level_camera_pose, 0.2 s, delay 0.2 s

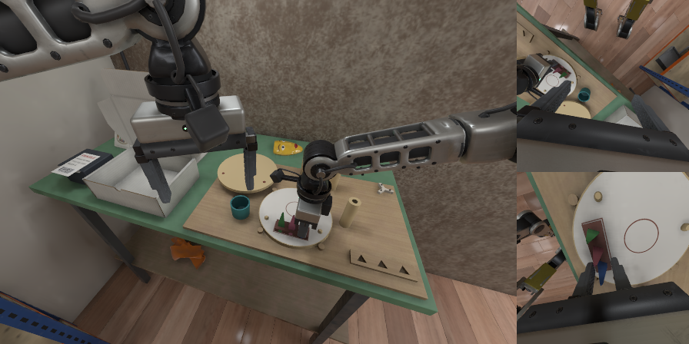R 114 427 295, 0 100 0, 31 0 95, 30. L -73 201 207, 0 100 0, -98 0 -21, 110. Base. Camera 482, 0 64 77, 100 0 0
R529607324500600500531500595030 L482550302500600500402500479110 B500500500

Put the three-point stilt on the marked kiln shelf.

R530593325500600500525500597030
